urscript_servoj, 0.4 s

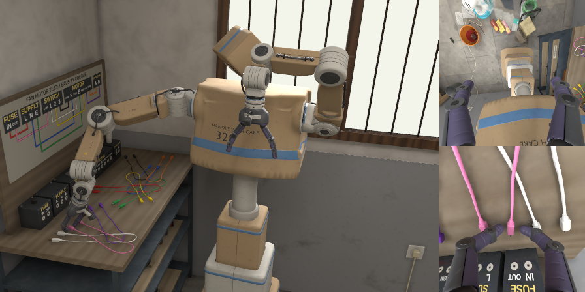R joints 73 63 -121 74 -55 -18 119, 272 -639 16, -9 -41 -91, 97 -22 0, 26, tips 0 -21 145, 0 21 146. L joints 141 5 -91 100 -83 50 -82, 275 70 452, 0 0 -100, 0 -100 0, 126, tips 0 75 146, 0 -74 147. Torso joints 638. Base. Camera 1493 312 981, -89 -25 -38, -29 96 3
servoj([1.2721, 1.0999, -2.1133, 1.2869, -0.9549, -0.3153, 2.0815]) # right
rq_move(203) # right
set_thumb([0.000, -0.021, 0.145]) # right
set_index([0.000, 0.021, 0.146]) # right
servoj([2.4571, 0.0913, -1.5945, 1.7453, -1.4463, 0.8750, -1.4389]) # left
rq_move(0) # left
set_thumb([0.000, 0.075, 0.146]) # left
set_index([0.000, -0.074, 0.147]) # left
set_torso([0.638])
set_base([0.000, 0.000, 0.0000])

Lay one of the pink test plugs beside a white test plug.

servoj([1.2742, 1.1014, -2.1117, 1.2904, -0.9573, -0.3159, 2.0814]) # right
rq_move(250) # right
set_thumb([0.000, -0.012, 0.143]) # right
set_index([0.000, 0.007, 0.141]) # right
set_base([0.000, 0.000, -0.0001])
